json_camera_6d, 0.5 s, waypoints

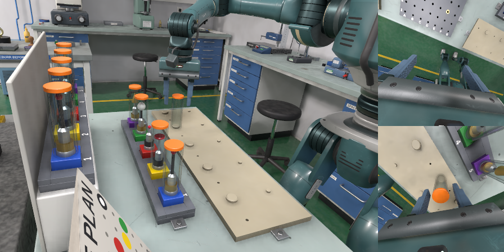R -34 -75 779, -8 90 43, -100 -7 -4, 54. L 332 -37 272, -8 90 42, -51 -40 76, 110. Base. Camera 1213, 8 -90 -42
{"right": {"position": [-0.034, -0.075, 0.779], "rotation": [0.007, 0.428, -0.904, -0.997, -0.066, -0.038], "gripper": 0.054}, "left": {"position": [0.332, -0.037, 0.272], "rotation": [-0.857, 0.150, -0.493, -0.509, -0.402, 0.761], "gripper": 0.110}, "base": [0.000, 0.000, 0.000]}

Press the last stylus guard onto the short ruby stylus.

{"right": {"position": [-0.038, -0.025, 0.802], "rotation": [0.008, 0.425, -0.905, -0.996, -0.072, -0.043], "gripper": 0.030}, "left": {"position": [0.332, -0.037, 0.272], "rotation": [-0.857, 0.150, -0.493, -0.509, -0.402, 0.761], "gripper": 0.110}, "base": [0.000, 0.000, 0.000]}
